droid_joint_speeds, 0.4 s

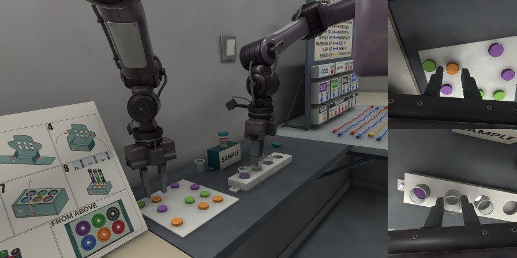R joints 84 16 -108 104 -70 -17 160, 392 -10 54, 10 3 -99, 28 -96 0, 29. L joints 92 42 -121 87 -60 3 122, 507 260 35, 0 0 -100, -23 -97 0, 31. Torso joints 782. Base. Camera -10 601 324, 71 -67 -23, -70 -71 -9

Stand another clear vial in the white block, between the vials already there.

[-0.05, -0.01, -0.03, -0.05, 0.05, -0.04, -0.04, 0.77, 0.00, 0.00, 0.00, 0.00, 0.00, 0.00, 0.00, 0.72, 0.000, 0.000, 0.000, 0.000]
